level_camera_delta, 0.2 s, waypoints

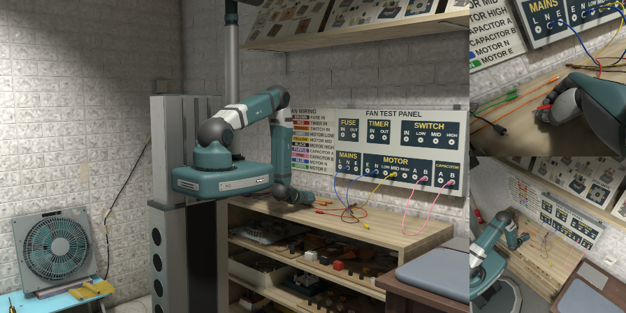R 291 446 1777, 2 51 86, 100 -1 -2, 7, tips 17 30 125, 16 60 125, 7 45 63. Base. Camera 457, 0 14 99, 100 1 0

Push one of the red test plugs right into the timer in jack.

R500501496500501500495t498507499i500497500m499499511 B500500500
